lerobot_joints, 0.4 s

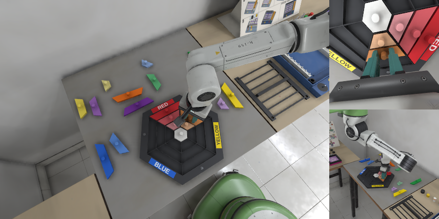R joints 81 72 -125 122 -125 72 -53, 574 -77 31, 0 0 -100, 97 25 0, 25. Torso joints 530. Base. Head -45 66. Camera 484 153 607, 29 -29 -91, -71 -71 0
{"j1.pos": 81.4, "j2.pos": 72.5, "j3.pos": -125.5, "j4.pos": 122.0, "j5.pos": -125.2, "j6.pos": 71.9, "j7.pos": -52.8, "grip.pos": 26, "t1.pos": 529.7, "forward.pos": 0.0, "left.pos": 0.0, "turn_left.pos": 0.0, "pan.pos": -45.0, "tilt.pos": 66.0}

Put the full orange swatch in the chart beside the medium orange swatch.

{"j1.pos": 81.1, "j2.pos": 73.7, "j3.pos": -122.7, "j4.pos": 124.0, "j5.pos": -122.8, "j6.pos": 74.2, "j7.pos": -49.8, "grip.pos": 26, "t1.pos": 529.7, "forward.pos": 0.2, "left.pos": -0.1, "turn_left.pos": 0.0, "pan.pos": -45.0, "tilt.pos": 65.9}
